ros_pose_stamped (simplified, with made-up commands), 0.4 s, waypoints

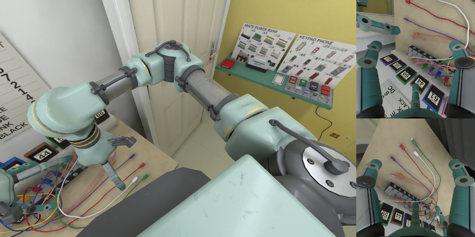R 346 41 175, 0 0 -100, -55 84 0, 142, tips 0 -83 146, 71 41 147, -71 41 146. L 402 203 181, 34 -52 -79, -79 30 -53, 142, tips 0 82 147, 71 -41 147, -71 -41 147. Base. Head -33 50. Camera 92 -41 600, 54 -35 -77, -54 -84 0
right_pose: {position: {x: 0.3463, y: 0.0409, z: 0.1755}, orientation: {x: 0.287, y: -0.958, z: -0.001, w: 0.002}}
right_gripper: {position: 0.1421}
right_thumb: {thumb_x: 0.0000, thumb_y: -0.0827, thumb_z: 0.1461}
right_index: {index_x: 0.0708, index_y: 0.0409, index_z: 0.1467}
right_middle: {middle_x: -0.0710, middle_y: 0.0410, middle_z: 0.1464}
left_pose: {position: {x: 0.4019, y: 0.2026, z: 0.1807}, orientation: {x: -0.493, y: 0.807, z: -0.325, w: 0.010}}
left_gripper: {position: 0.1421}
left_thumb: {thumb_x: 0.0000, thumb_y: 0.0823, thumb_z: 0.1465}
left_index: {index_x: 0.0712, index_y: -0.0411, index_z: 0.1466}
left_middle: {middle_x: -0.0708, middle_y: -0.0411, middle_z: 0.1466}
base: {forward: 0.0000, left: 0.0000, turn_left: 0.000}
head: {pan: -0.575, tilt: 0.873}

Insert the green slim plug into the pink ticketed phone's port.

right_pose: {position: {x: 0.3457, y: 0.0419, z: 0.1756}, orientation: {x: 0.287, y: -0.958, z: 0.000, w: 0.002}}
right_thumb: {thumb_x: 0.0000, thumb_y: -0.0826, thumb_z: 0.1461}
right_index: {index_x: 0.0712, index_y: 0.0410, index_z: 0.1466}
right_middle: {middle_x: -0.0713, middle_y: 0.0411, middle_z: 0.1462}
left_pose: {position: {x: 0.4012, y: 0.2029, z: 0.1808}, orientation: {x: -0.493, y: 0.806, z: -0.326, w: 0.010}}
left_thumb: {thumb_x: 0.0000, thumb_y: 0.0822, thumb_z: 0.1466}
left_index: {index_x: 0.0709, index_y: -0.0405, index_z: 0.1462}
left_middle: {middle_x: -0.0710, middle_y: -0.0414, middle_z: 0.1464}
base: {forward: -0.0028, left: -0.0255, turn_left: -0.155}
head: {pan: -0.574, tilt: 0.873}
